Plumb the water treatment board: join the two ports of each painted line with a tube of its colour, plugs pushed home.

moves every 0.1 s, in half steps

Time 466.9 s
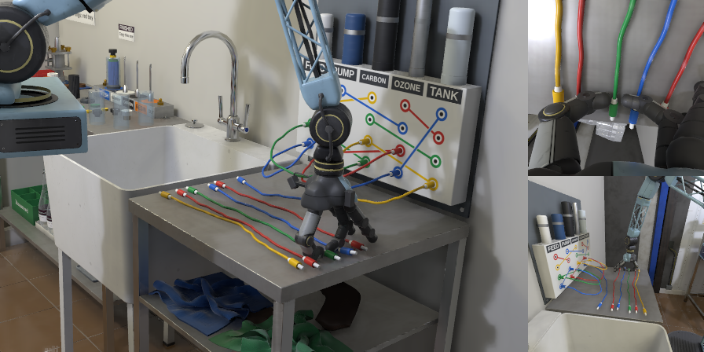C518 R542652577502600498571499571015t500480658i530624657m500518659r470625657e491479585

Rm500500501
hold
R499504498t500503501m500497501
R499504496t500504500m500496500
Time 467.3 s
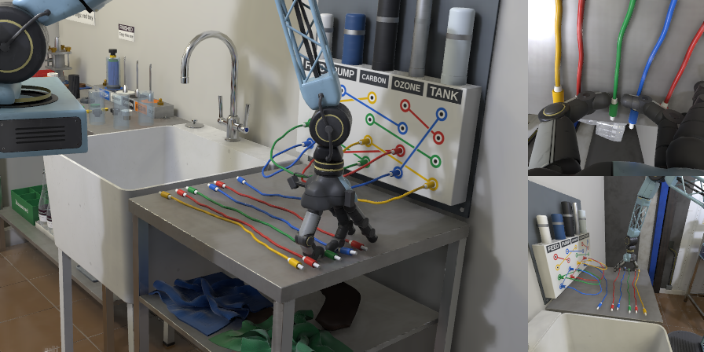C518 R542653577503600498571499571014t500480658i530624657m500517660r470625657e491479584

Rt500504500m500496500
Rt500504500m500495500
Rt500504500
Rt500503498i500499502m500493497r500499501
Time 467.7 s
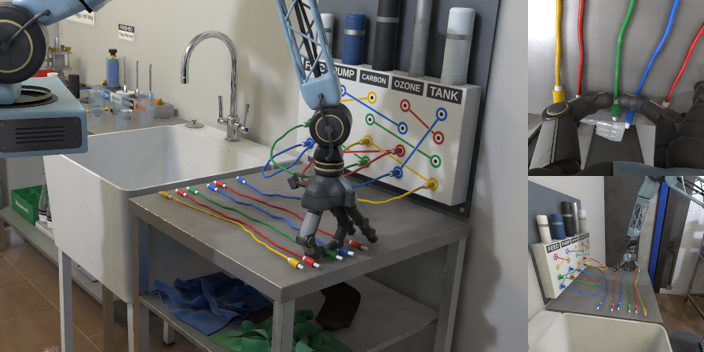C518 R542652576503600498571499571006t500485658i530624657m500513660r470625657e491479584

R499500498t500511493i500497503m500481488r500496504
R499494498t500518488i500493506m500470479r500493506
R498482499t500519487i500493506m500470477r500492507
R500472500t500519487i500492506m500470478r500492506
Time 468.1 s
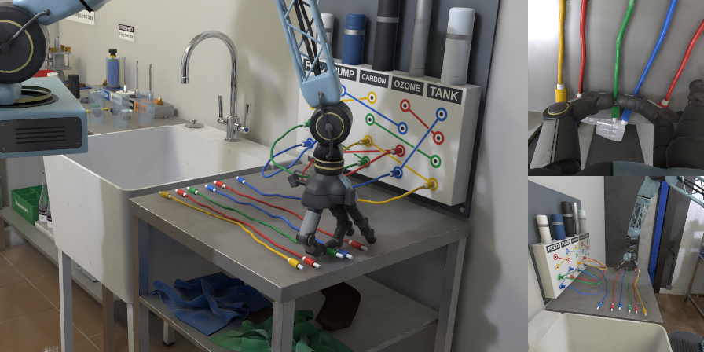C518 R542651576502600498571500571000t500487656i530619662m500510658r470619662e490477584

R500460500t500519488i500492506r500492506
R500452500i500492506r500492506
R499462502i500492505r500492505
Rt500519487i500492505r500493504
